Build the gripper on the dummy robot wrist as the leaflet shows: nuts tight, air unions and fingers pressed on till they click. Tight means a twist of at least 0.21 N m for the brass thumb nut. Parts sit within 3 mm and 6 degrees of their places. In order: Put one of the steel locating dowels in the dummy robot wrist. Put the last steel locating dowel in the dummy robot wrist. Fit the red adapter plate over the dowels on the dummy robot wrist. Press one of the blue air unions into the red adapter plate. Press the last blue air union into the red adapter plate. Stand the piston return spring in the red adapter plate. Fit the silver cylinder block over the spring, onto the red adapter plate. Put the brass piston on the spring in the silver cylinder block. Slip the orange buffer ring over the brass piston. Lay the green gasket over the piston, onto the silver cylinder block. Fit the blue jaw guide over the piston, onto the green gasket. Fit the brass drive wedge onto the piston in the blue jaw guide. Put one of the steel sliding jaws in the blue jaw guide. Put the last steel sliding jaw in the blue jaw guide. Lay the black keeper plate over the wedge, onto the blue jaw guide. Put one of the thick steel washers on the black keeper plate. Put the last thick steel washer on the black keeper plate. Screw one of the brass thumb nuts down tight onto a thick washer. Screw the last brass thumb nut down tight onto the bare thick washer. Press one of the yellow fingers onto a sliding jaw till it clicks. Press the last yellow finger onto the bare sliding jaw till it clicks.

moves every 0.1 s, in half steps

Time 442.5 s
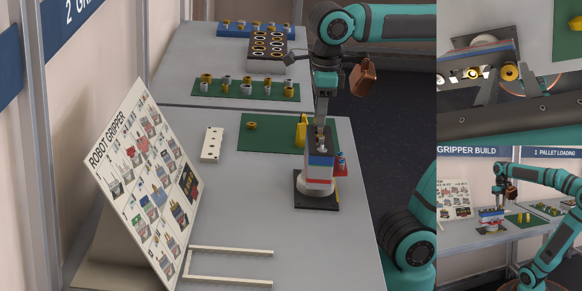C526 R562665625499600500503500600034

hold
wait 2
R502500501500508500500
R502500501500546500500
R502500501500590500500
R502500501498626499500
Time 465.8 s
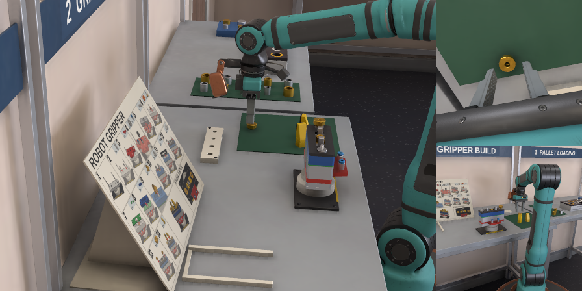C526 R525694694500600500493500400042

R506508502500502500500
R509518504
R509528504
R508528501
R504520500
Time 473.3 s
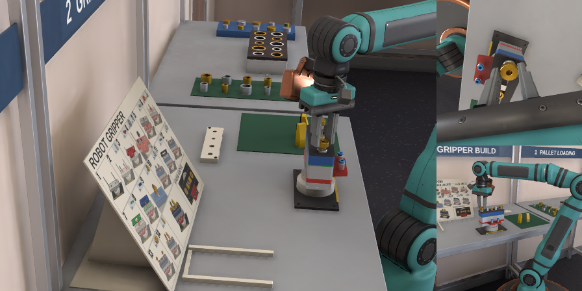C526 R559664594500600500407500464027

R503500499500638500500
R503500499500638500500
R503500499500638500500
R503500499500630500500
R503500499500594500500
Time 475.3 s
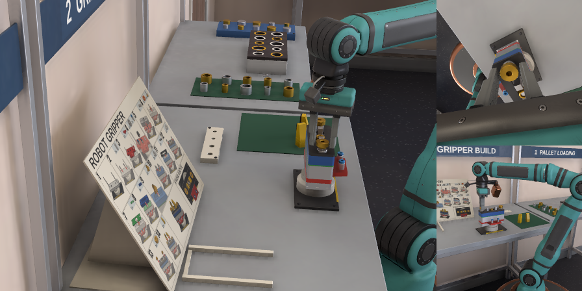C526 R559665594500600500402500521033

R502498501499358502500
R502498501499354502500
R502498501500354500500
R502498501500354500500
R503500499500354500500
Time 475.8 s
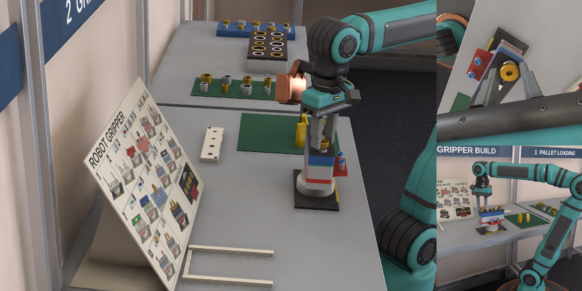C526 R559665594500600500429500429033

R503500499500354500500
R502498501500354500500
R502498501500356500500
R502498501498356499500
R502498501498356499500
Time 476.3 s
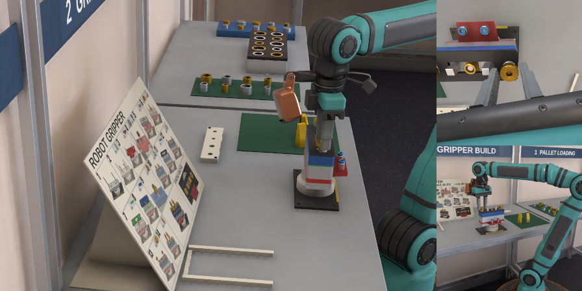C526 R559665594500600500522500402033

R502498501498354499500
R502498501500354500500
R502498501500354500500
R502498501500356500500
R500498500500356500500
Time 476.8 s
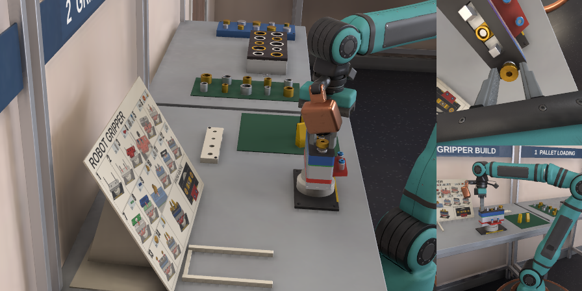C526 R559665594500600500594500466033

R500498500500356500500
R501498498500354500500
R503498499500354500500
R502498501500354500500
R502498501501354498500
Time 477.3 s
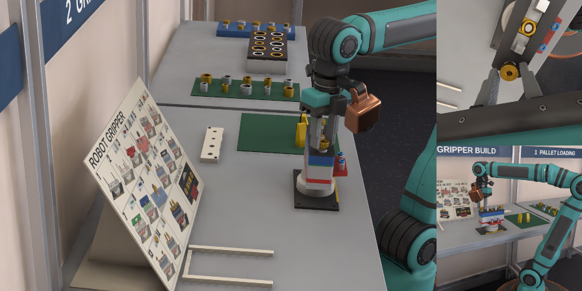C526 R559665594499600500579500561033

R502498501501356498500
R503500499501356498500
R502500501500356500500
R502500501500354500500
R502498501500378500500
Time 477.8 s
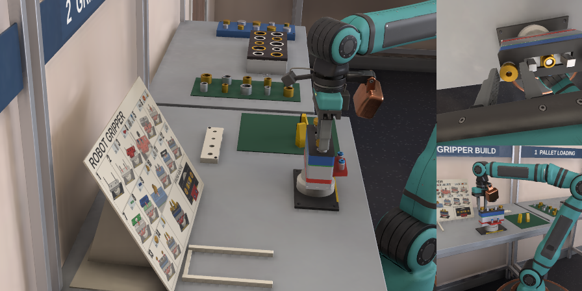C526 R559665594500600500491500600033

R503498499500420500500
hold
hold
R502498501
hold
R502498501500500500467
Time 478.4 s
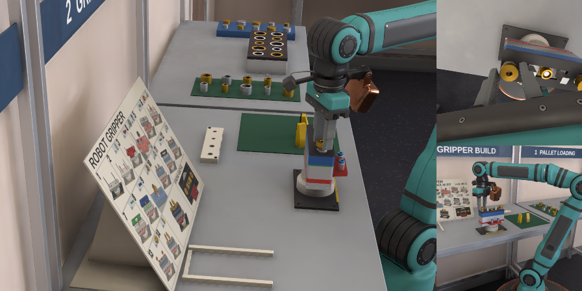C526 R559665594500600500467500594033

hold
hold
hold
R502498501500508500500
R502498501500546500500
R502498501500592500500
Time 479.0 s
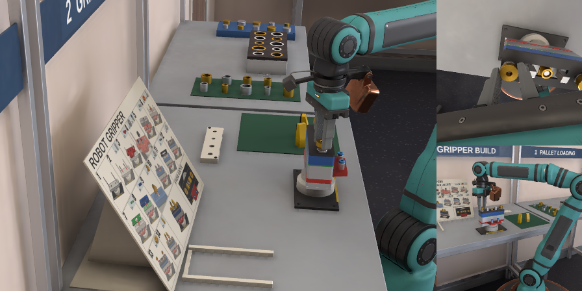C526 R559665594500600500472500596027

R502498501500628500500
R502498501500642500500
R502498501500646500500
R502498501500648500500
R502498501500650500500
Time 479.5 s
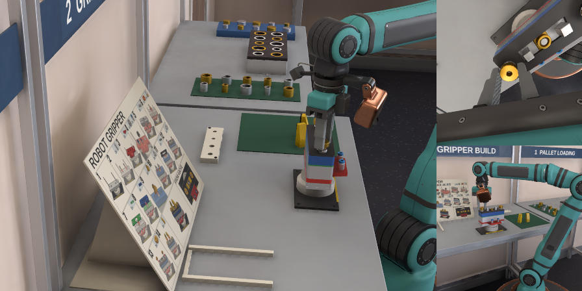C526 R559665593500600500552500586027

R502498501500650500500
R502498501500650500500
R502498501500648500500
R502498501500648500500
R502498501500648500500
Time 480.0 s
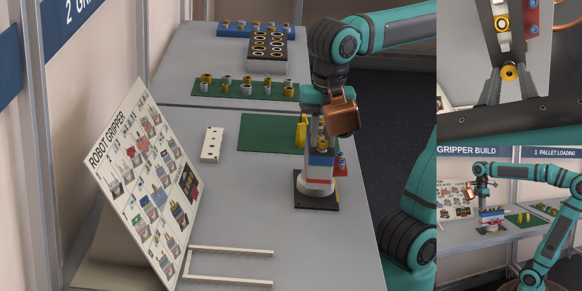C526 R559665593500600500599500489027

R502498501500650500500
R502498501500650500500
R502498501500650500500
R502498501500650500500
R502498501500650500500
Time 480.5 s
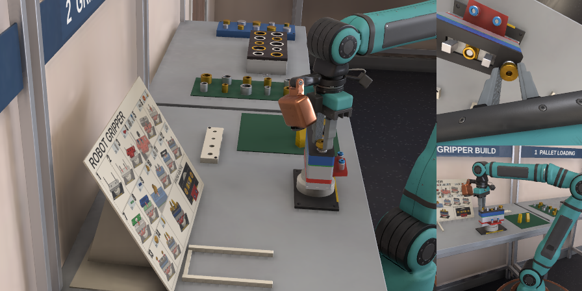C526 R559665593500600500542500409027

R502496501500650500500
R502496501500648500500
R502496501500648500500
R502496501500648500500
R502496501500650500500
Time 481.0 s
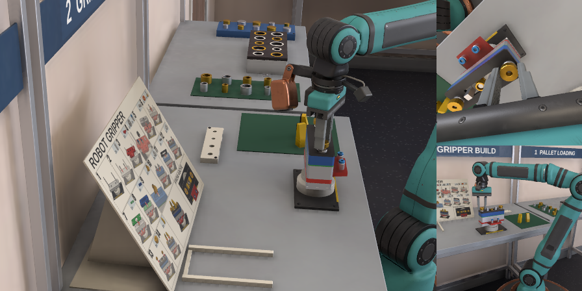C526 R559665594500600500453500412027

R502496501500650500500
R503496499500650500500
R503496499500648500500
R503496499500648500500
R503496499500650500500
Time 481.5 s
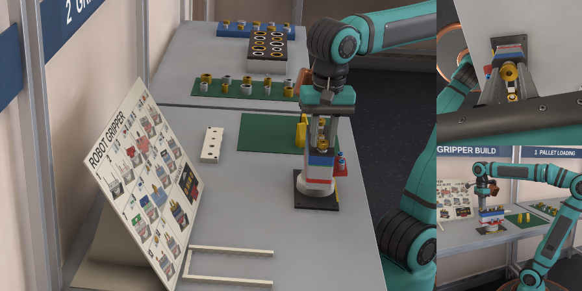C526 R559665594500600500400500505027

R502496501500642500500
R502496501500604500500
R502496501500558500500
hold
hold
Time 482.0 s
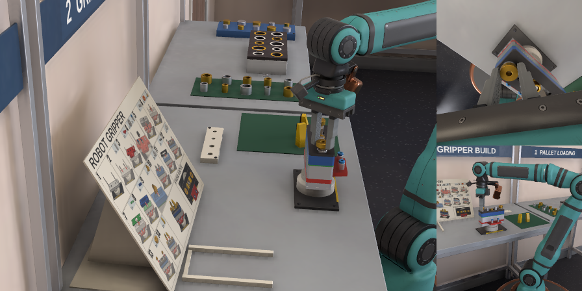C526 R559665594500600500424500565027

hold
hold
R502496501500500500510
R502496501500500500507
hold
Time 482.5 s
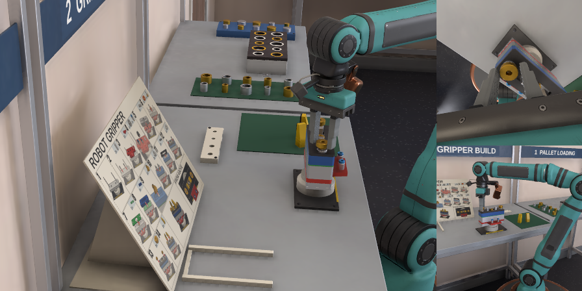C526 R559665594500600500425500566034

hold
R503498499502476501500
R503498499502432501500
R501498498500390500500
R500500500500364500500
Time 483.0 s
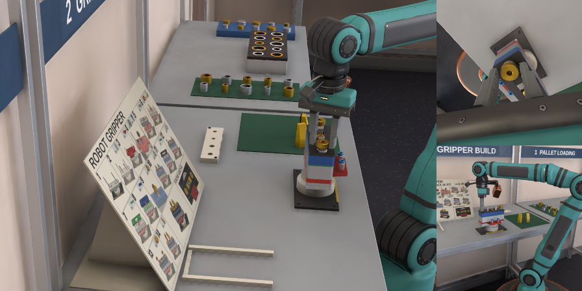C526 R559665593500600500406500534034

R502500501500354500500
R502498501499352502500
R502498501500352500500
R502498501500352500500
R502498501500352500500
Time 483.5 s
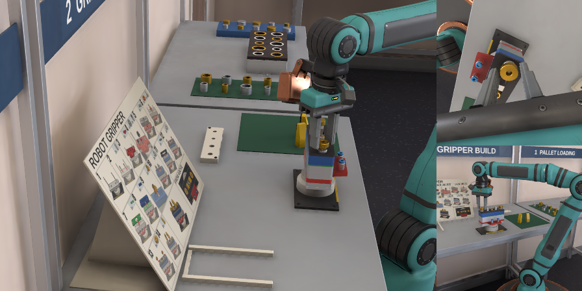C526 R559665594500600500422501438034

R502498501500350500500
R502498501500350500500
R502498501500350500500
R503498499498352499500
R503498499498352499500
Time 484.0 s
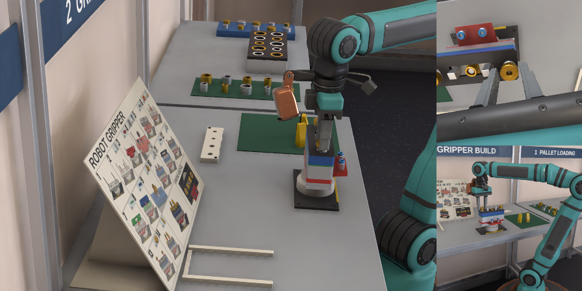C526 R559665594500600501503501400034

R502498501498352499500
R502498501500352500500
R502498501500352500500
R502498501500352500500
R502500501498350499500
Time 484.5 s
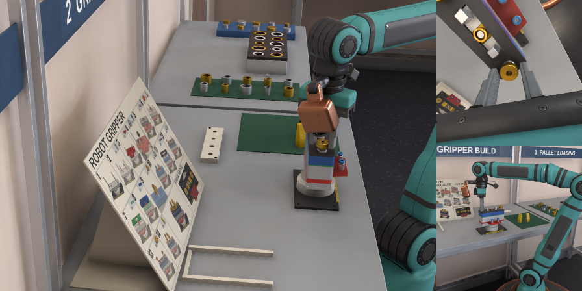C526 R559665593500600501587500450034

R502500501498350499500
R502498501500350500500
R502498501500352500500
R503498499500352500500
R503498499500352500500
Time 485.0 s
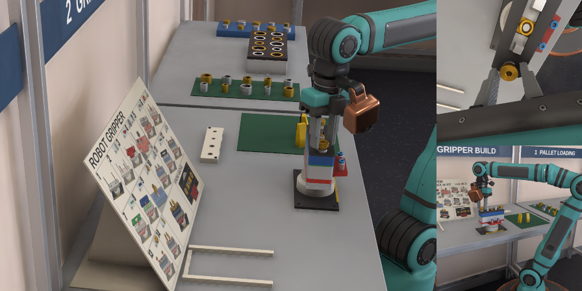C526 R559665594500600500582500558034

R501498498500352500500
R500498500500352500500
R500498500500352500500
R502498501502350501500
R502498501502374501500
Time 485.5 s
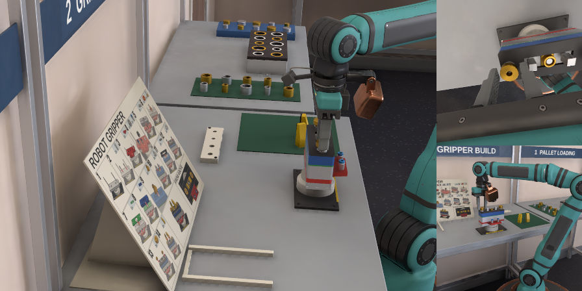C526 R559665594500600500493500600034

R502498501502418501500
hold
hold
hold
hold
R503498499500500500467
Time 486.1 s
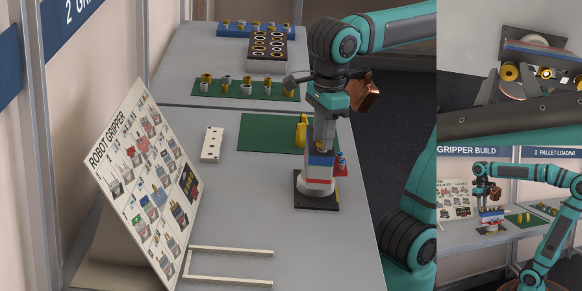C526 R559665594500600500468500595034

hold
hold
hold
R502498501500508500500
R502498501500546500500
R502498501500590500500
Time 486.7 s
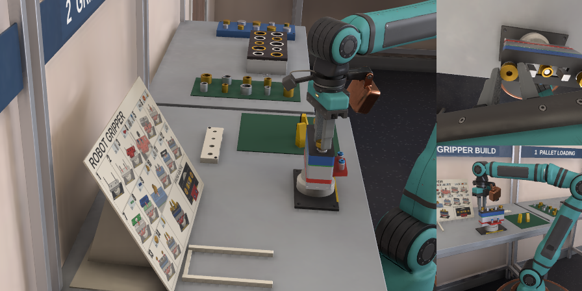C526 R559665593500600500479500598026

R502498501500626500500
R502498501500642500500
R502498501500648500500
R502498501500650500500
R502498501500650500500
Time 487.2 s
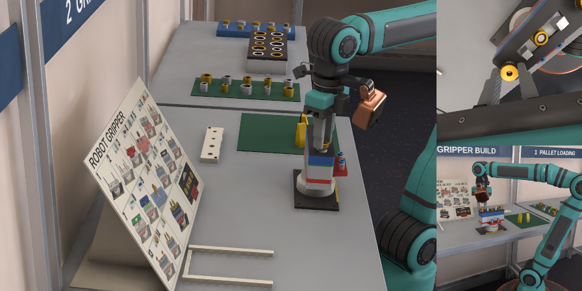C526 R559665594500600500569500572027

R502498501499648502500
R502498501499648502500
R502498501499648502500
R502498501499650502500
R502498501499650502500
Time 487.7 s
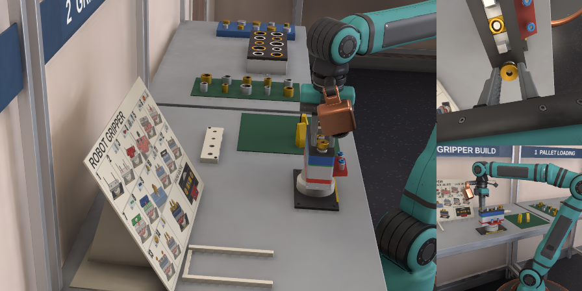C526 R559665594500600500598500478027

R502498501499650502500
R502498501499648502500
R502498501499648502500
R502498501500648500500
R502498501500648500500
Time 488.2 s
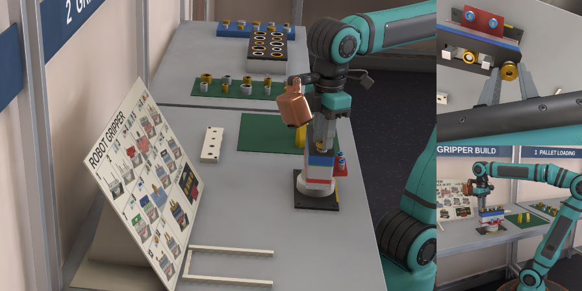C526 R559665594500600500532500405027

R502498501500650500500
R502498501502650501500
R502498501500650500500
R502498501500648500500
R502498501500648500500
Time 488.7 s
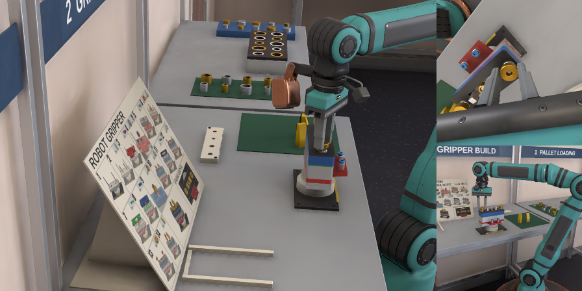C526 R559665593500600500435500424027

R502498501500648500500
R502498501500648500500
R502498501500650500500
R502498501500650500500
R502498501500650500500
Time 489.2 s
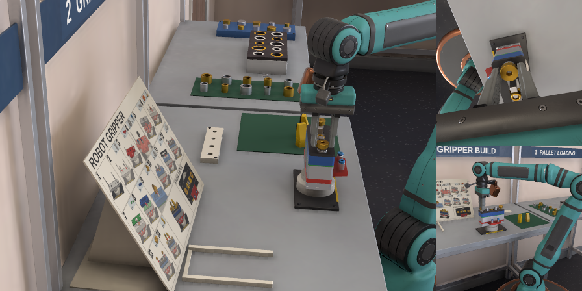C526 R559665593500600500401500516027

R502496501500642500500
R502496501500602500500
R502496501500558500500
hold
hold
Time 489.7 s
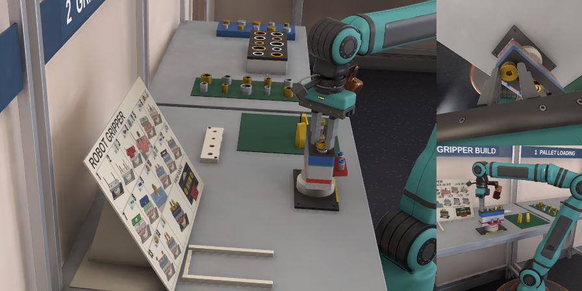C526 R559665593500600500425500566027

hold
hold
R502496501500500500510
R502496501500500500506
hold
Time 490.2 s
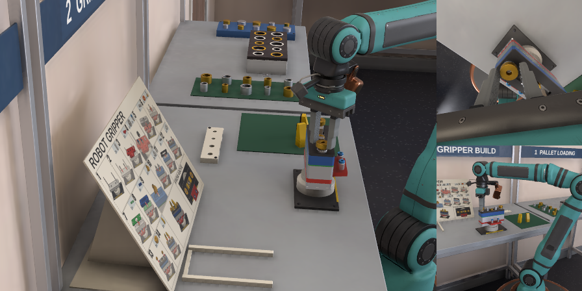C526 R559665594500600500425500566033

hold
R502500501500476500500
R502500501500432500500
R502500501500390500500
R503498499500364500500
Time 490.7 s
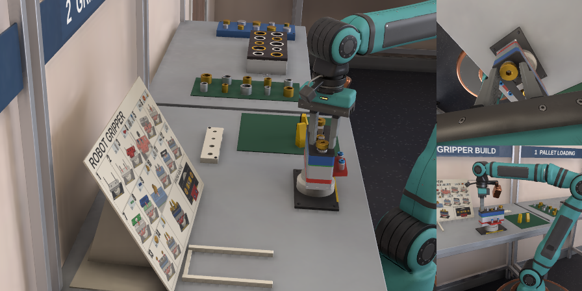C526 R559665594500600500410500543033

R503498499500354500500
R503498499500352500500
R502498501500350500500
R502498501500350500500
R502498501500350500500
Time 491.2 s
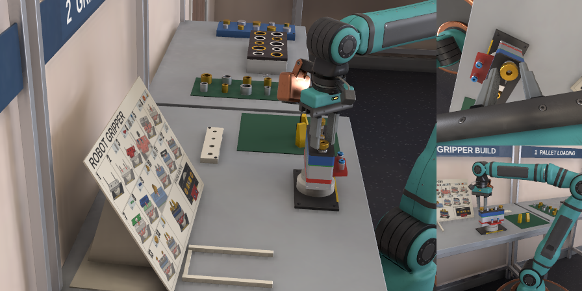C526 R559665594500600500422500438033

R502498501499352502500
R502498501499352502500
R502498501499352502500
R502498501500350500500
R502498501500350500500
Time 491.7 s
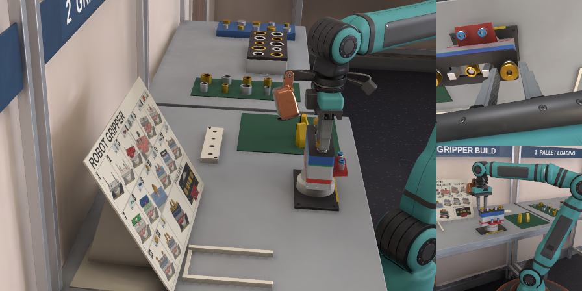C526 R559665594500600500513500401033

R502498501500350500500
R502498501500352500500
R503498499500352500500
R503498499500352500500
R502500501500350500500
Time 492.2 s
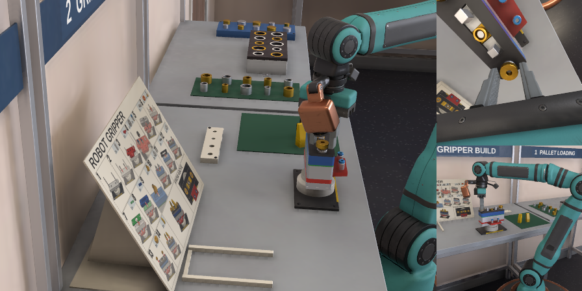C526 R559665593500600500592500460033

R502500501500350500500
R502498501501352498500
R502498501501352498500
R500498500501352498500
R500498500500350500500
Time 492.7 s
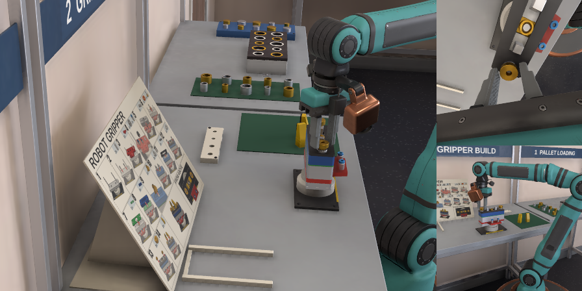C526 R559665594500600500581500558033

R502498501500350500500
R503498499500350500500
R503498499500352500500
R503498499500352500500
R502498501500376500500
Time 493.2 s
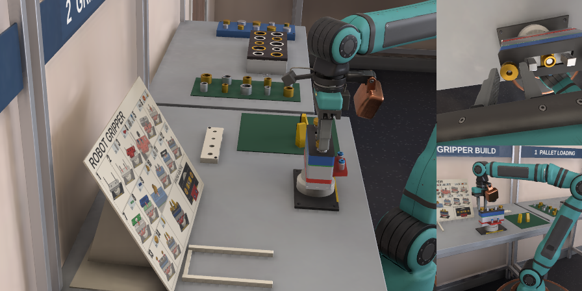C526 R559665593500600500492500600033

R502498501502420501500
R502498501502462501500
hold
hold
hold
R502500501500500500467
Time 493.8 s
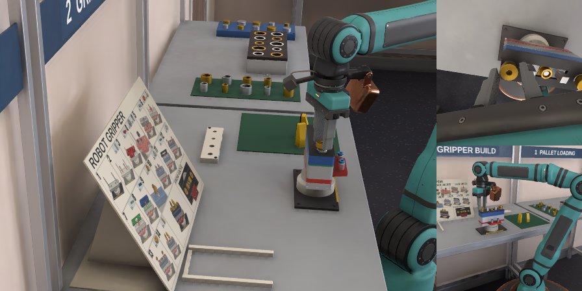C526 R559665594500600500468500595033

hold
hold
hold
R502500501500508500500
R502500501500546500500
R502500501500590500500
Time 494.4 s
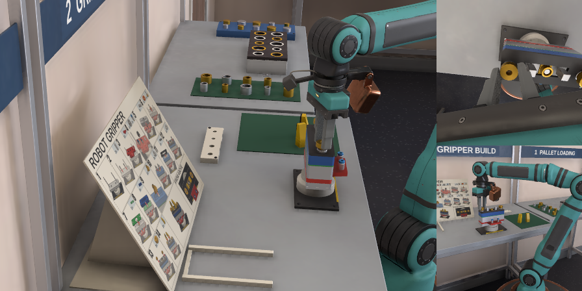C526 R559665594500600500478500598027

R502500501500626500500
R502500501500642500500
R502500501500648500500
R502498501500648500500
R502498501500650500500
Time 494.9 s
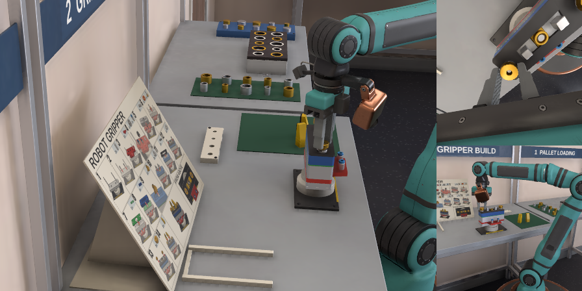C526 R559665593500600500568500573027

R502498501500648500500
R502498501500650500500
R502498501499648502500
R502498501499650502500
R502498501499648502500
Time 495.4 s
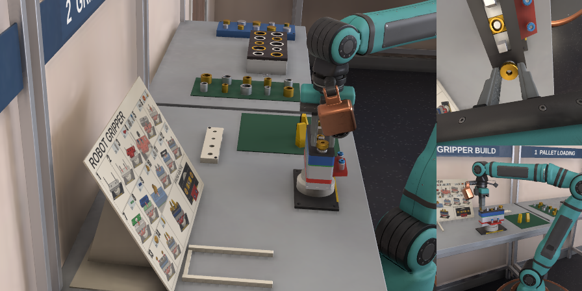C526 R559665593500600500598500479027

R502498501499650502500
R502498501499648502500
R502498501500648500500
R502498501500648500500
R502498501500650500500
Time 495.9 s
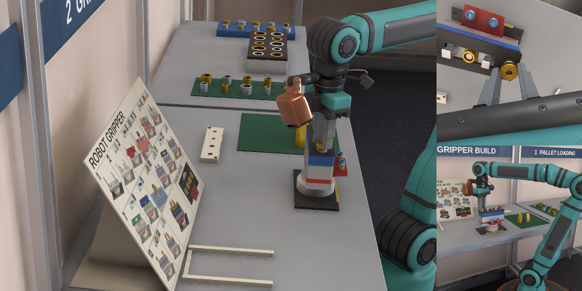C526 R559665593500600500533500406027

R502498501500650500500
R502498501500650500500
R502498501500648500500
R502498501500648500500
R502498501500648500500
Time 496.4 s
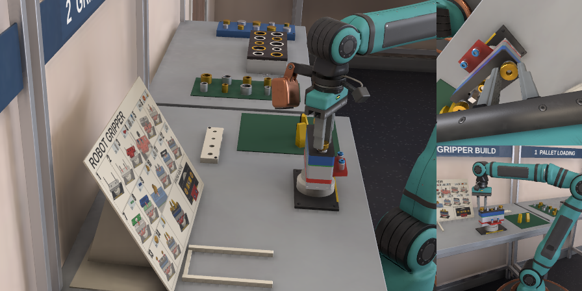C526 R559665594500600500436500423027

R502498501500648500500
R503498499500650500500
R503498499500650500500
R503498499500650500500
R503498499500648500500
